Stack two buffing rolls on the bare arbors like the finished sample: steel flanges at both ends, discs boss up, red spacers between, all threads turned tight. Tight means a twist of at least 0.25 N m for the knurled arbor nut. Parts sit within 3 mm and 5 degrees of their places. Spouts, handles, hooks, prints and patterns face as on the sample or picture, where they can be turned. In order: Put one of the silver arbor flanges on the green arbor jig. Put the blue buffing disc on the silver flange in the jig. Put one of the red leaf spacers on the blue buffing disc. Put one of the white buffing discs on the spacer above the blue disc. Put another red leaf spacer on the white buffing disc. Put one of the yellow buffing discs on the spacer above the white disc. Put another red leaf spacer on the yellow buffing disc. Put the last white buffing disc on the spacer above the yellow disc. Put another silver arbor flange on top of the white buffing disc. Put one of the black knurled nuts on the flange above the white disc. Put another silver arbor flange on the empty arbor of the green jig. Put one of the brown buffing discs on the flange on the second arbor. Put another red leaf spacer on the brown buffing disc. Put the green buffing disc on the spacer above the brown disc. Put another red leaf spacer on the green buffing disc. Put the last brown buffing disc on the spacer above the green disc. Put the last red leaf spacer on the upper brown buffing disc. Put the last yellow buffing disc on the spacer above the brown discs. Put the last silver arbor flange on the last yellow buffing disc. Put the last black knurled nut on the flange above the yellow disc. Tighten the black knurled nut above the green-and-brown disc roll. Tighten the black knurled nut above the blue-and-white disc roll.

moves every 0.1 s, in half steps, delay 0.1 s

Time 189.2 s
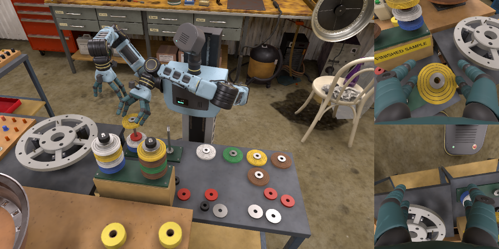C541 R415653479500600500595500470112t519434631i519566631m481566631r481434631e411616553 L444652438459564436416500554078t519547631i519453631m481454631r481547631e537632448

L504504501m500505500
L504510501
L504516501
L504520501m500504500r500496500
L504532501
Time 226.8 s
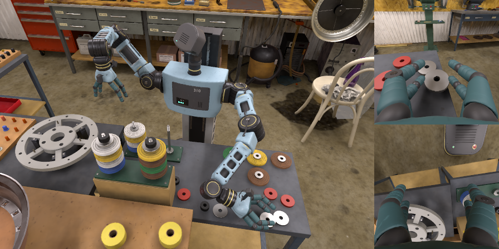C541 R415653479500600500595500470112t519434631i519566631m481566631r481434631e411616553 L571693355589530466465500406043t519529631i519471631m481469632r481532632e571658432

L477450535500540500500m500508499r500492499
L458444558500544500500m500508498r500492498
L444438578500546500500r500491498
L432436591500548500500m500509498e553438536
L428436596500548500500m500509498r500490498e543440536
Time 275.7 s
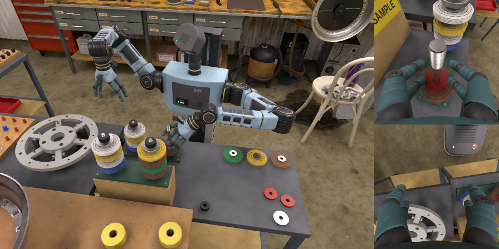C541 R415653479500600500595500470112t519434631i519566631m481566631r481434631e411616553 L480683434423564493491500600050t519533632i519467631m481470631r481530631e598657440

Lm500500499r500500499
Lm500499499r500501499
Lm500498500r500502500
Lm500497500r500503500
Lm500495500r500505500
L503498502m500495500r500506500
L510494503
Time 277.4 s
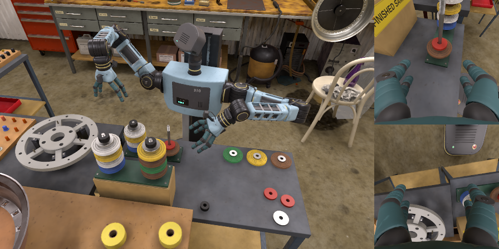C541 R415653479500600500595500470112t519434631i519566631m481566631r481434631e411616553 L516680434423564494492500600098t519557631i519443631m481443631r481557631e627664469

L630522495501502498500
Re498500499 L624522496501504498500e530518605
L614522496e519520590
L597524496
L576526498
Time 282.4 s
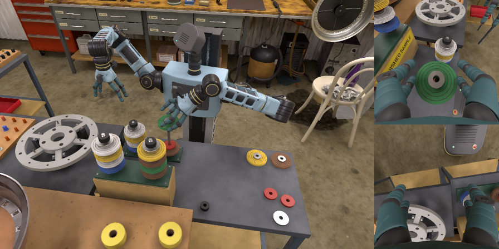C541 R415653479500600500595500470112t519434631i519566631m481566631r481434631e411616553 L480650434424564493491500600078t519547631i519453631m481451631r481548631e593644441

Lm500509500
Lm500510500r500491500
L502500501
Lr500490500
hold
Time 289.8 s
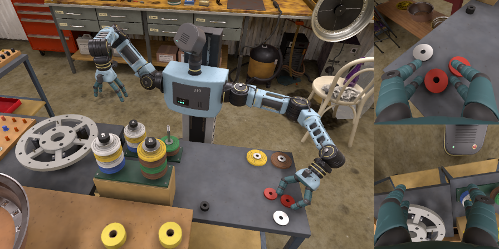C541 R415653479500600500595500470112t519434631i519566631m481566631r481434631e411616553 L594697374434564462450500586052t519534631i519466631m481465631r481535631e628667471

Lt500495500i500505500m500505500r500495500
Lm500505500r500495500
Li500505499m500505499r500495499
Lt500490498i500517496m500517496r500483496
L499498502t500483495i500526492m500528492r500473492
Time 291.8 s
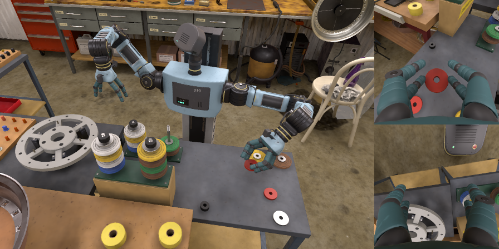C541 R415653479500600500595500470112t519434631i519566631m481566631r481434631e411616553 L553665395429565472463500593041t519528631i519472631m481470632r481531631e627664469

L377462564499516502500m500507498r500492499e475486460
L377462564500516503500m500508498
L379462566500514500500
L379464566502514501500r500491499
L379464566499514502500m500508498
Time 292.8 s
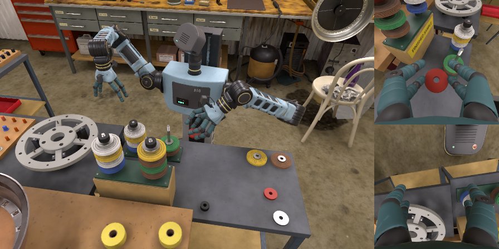C541 R415653479500600500595500470112t519434631i519566631m481566631r481434631e411616553 L501650422425565486483501598041t519528631i519472631m481470631r481530631e606653446

L388486560502512501500r500490498
L403496553502512501500
L422506543499510502500m500511498
L450514528r500489498
L474518516
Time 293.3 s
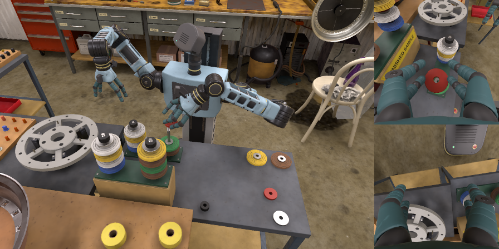C541 R414653479500600500595500470112t519434631i519566631m481566631r481434631e411616553 L481650433424565493490500600041t519528631i519472631m481470631r481530631e591649438

L491514506m500512498
hold
L502502501
Lm500512498r500488497
hold
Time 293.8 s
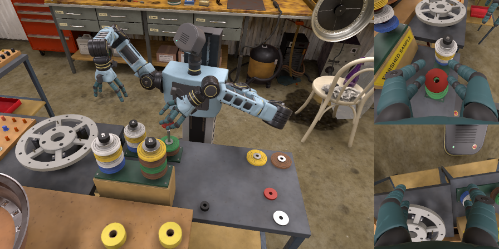C541 R415653479500600500595500470112t519434631i519566631m481566631r481434631e411616553 L480651434424564493491500600041t519528631i519472631m481470631r481530631e590649438

Lm500513498
hold
hold
L504500501m500514497
Lr500488497
hold
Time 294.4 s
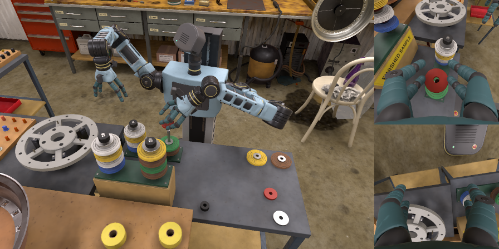C541 R415653479500600500595500470112t519434631i519566631m481566631r481434631e411616553 L480651433424564493491500600041t519528631i519472631m481470632r481529631e591649438

Lm500515497
Lr500487498
hold
L500502503m500515496
L501506506
L501512506m500515496r500486497e505496504
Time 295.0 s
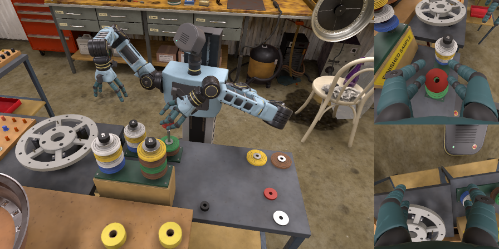C541 R415653479500600500595500470112t519434631i519566631m481566631r481434631e411616553 L480652434424564493491500600041t519528631i519472631m481471631r481530631e591650438

L502514504e508500503
L503520502
L502528501r500485497
L502542501m500515496r500485496
L502558501r500484496
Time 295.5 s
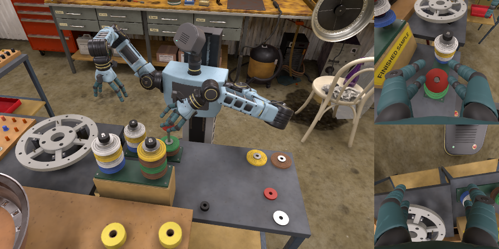C541 R415653479500600500595500470112t519434631i519566631m481566631r481434631e411616553 L480657434423564493491500600041t519528631i519472631m481471631r481530631e593651439

L503570502
L502572501
L500566503r500484496
L500556503
L502542501m500516496
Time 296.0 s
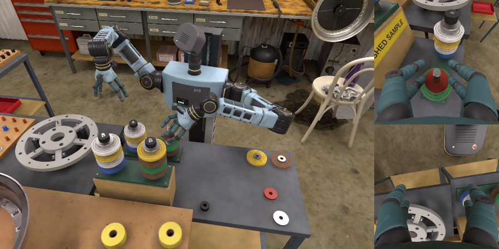C541 R415653479500600500595500470112t519434631i519566631m481566631r481434631e411616553 L480671434423564493491500600041t519528631i519472631m481471631r481530631e595656438

L502528501r500484496
L502516501t500510500i500490500m500506498r500494498
L502510501m500504498r500496498
Lm500503498r500497499
Lm500501499r500498499
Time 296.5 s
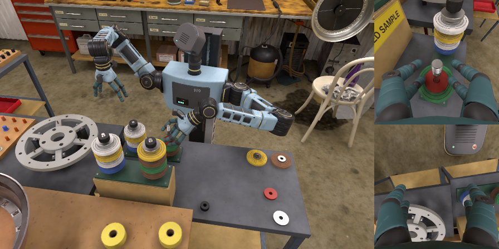C541 R415653479500600500595500470112t519434631i519566631m481566631r481434631e411616553 L480676434424564493491500600056t519536631i519465631m481470631r481530630e596659439

Lm500500499r500500499
Lm500499500r500501500
Lm500498500r500502500
Lm500497500r500503501
L505496504m500495501r500505501
L516490504m500494501r500505501
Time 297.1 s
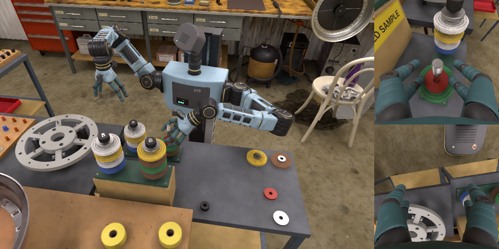C541 R415653479500600500595500470112t519434631i519566631m481566631r481434631e411616553 L480676434424564493491500600060t519538631i519462631m481467630r481533630e596659439

L535482506t500508500i500492500m500488501r500512500
L567468506t500519500i500480500m500478500r500522500
L594462506500498500500t500518500
L618462501500494500500
L630472497501490498500
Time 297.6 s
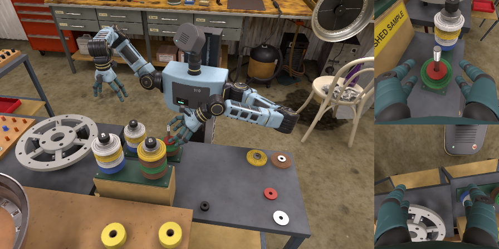C541 R415653479500600500595500470112t519434631i519566631m481566631r481434631e411616553 L492671435423564492490501599093t519555631i519446631m481446631r481553631e608660446

L638482493501488498500i500498500
L640490490501486498500m500499500
L641494488501486498500
L640496487501484498500
L640498487501484498500
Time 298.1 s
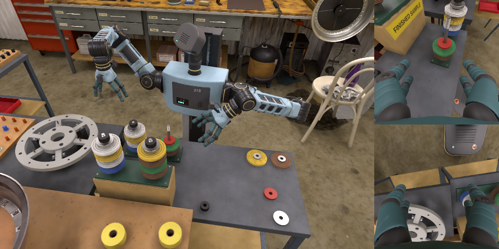C541 R415653479500600500595500470112t519434631i519566631m481566631r481434631e411616553 L521667432425564485480500598099t519557631i519442631m481443631r481557631e628663471

Re500500500 L640502487501484498500e541520628
L641508488501484498500e528524621
L640514487500484500500e516528615
L640520487500484500500e508524609
L638526486501484498500e501520594
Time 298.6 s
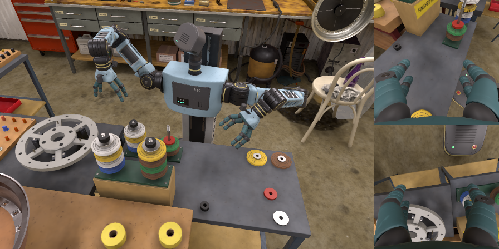C541 R415653479500600500595500470112t519434631i519566631m481566631r481434631e411616553 L548668429426564477470500595099t519557631i519442631m481443631r481557631e634667493

L637534488501484498500e495520583
L634540488501484498500
L634546488500484497500
L631548489500484497500
L627550488500486497500
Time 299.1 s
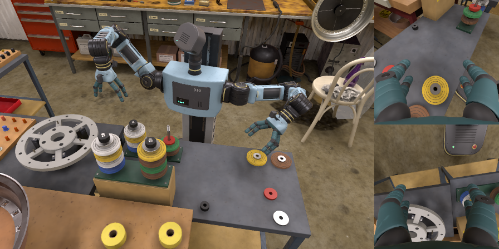C541 R415653479500600500595500470112t519434631i519566631m481566631r481434631e411616553 L576676426429563468459500591099t519557631i519442631m481443631r481557631e633671511

L616550490501486498500
L597546491501488498500
L573542494501490498500e496510512
L545534496
L524524498
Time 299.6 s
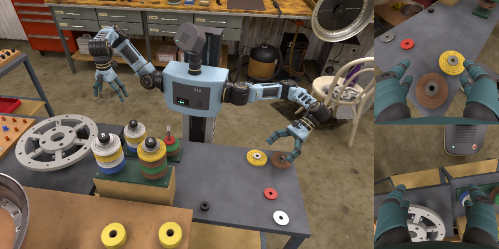C541 R415653479500600500595500470112t519434631i519566631m481566631r481434631e411616553 L601686424433563462451500587099t519557631i519442631m481443631r481557631e632673518

L510514500
hold
hold
hold
hold
hold
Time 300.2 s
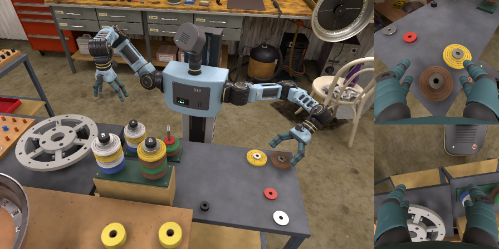C541 R415653479500600500595500470112t519434631i519566631m481566631r481434631e411616553 L603689423433564461450500587099t519557631i519442631m481443631r481557631e632673518

hold
L497498500
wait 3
L499508502
L499520502
L500534500
L500540500
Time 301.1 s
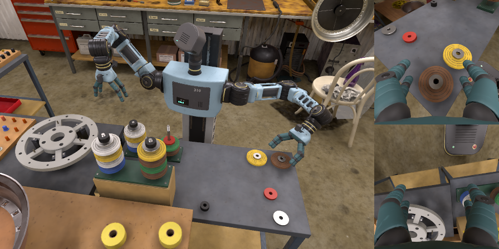C541 R415653479500600500595500470112t519434631i519566631m481566631r481434631e411616553 L603690423433564461450500587099t519557631i519442631m481443631r481557631e632673518

L499536502
L499526502t500495500i500506500m500506500r500495500
L499514502t500490500i500510500
Lt500496500r500495500
L500502500t500496500i500504500m500506500r500495500
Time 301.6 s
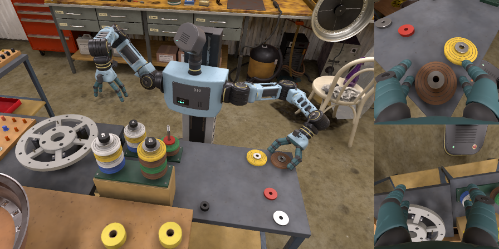C541 R415653479500600500595500470112t519434631i519566631m481566631r481434631e411616553 L603697423433564461450500587087t519551631i519448631m481447631r481553631e631674519

Lt500497500i500503500m500505500r500495500
Lt500497500i500505500m500506501r500495501
Lt500486500i500522499m500522500r500478500
Lt500476498i500538494m500538496r500462496
L499498502t500501500i500496500m500501500r500498500
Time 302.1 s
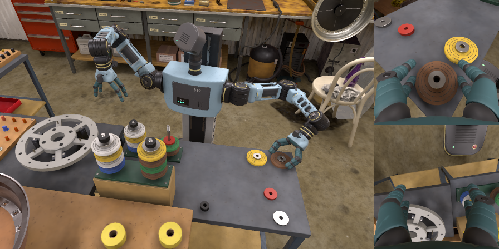C541 R415653479500600500595500470112t519434631i519566631m481566631r481434631e411616553 L603697423433564461450500587065t519542632i519461631m481452631r481549631e631674519

L499488502i500485500
L499472502
L499446502m500502500r500497500
L494422501m500503500
L478406504500502500500m500504500r500496500
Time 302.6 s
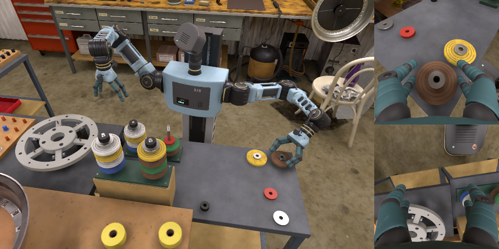C541 R415653479500600500595500470112t519434631i519566631m481566631r481434631e411616553 L603692423434564461450500586076t519546631i519454631m481450631r481549631e632673518

L455402504500504500500e508490469
L421416507500508500500m500505500r500496500
L394434507500510500500r500495500
L376452512500512500500m500505501
L369462511499514502500m500506501
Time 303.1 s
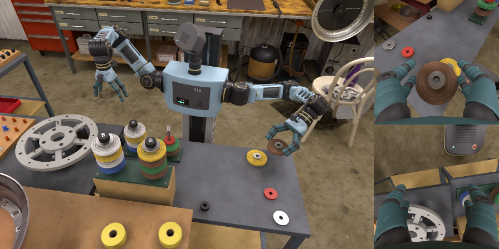C541 R415653479500600500595500470112t519434631i519566631m481566631r481434631e411616553 L589674424433565465453500588078t519547631i519453631m481451631r481549631e633670512

L367464513499514502500r500494500
L366466512499516502500
L366466512500514503500m500507500
L366466512500514503500e499486408
L367466513500514503500r500494501
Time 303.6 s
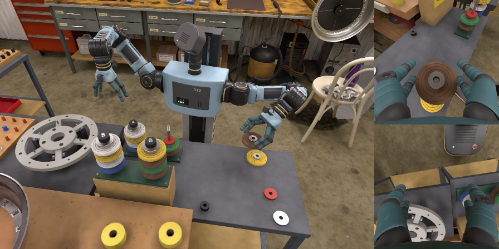C541 R415653479500600500595500470112t519434631i519566631m481566631r481434631e411616553 L561667426430565472463500593078t519547631i519453631m481451631r481549630e634666498

L367464513499514502500m500507501r500493501
L365464513499516502500
L365464513498514503500m500507501
L366466512500514503500r500492501
L366464512500514503500m500508500e430470371
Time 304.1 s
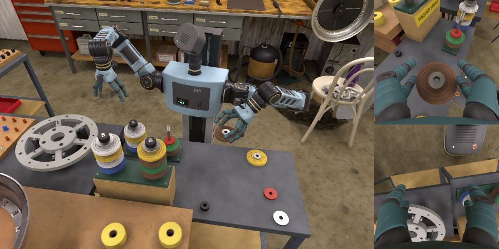C541 R415653479500600500595500470112t519434631i519566631m481566631r481434631e411616553 L535660429427565478471500596078t519547631i519453631m481452631r481548631e630663476

L366464512499514502500
L365464513499514502500
L366466515499514502500
L367466513499514502500
L373468512498514503500
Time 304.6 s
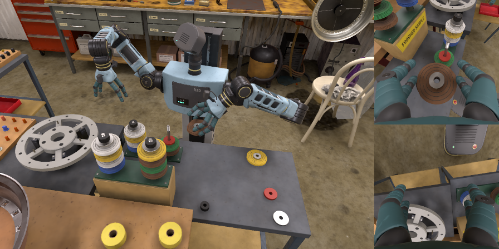C541 R415653479500600500595500470112t519434631i519566631m481566631r481434631e411616553 L504652431425565487482500598078t519547631i519453631m481453631r481547631e607655446

L381472511498512503500e398462446
L400486509498510503500
L423504508499508502500
L453518503
L477522501
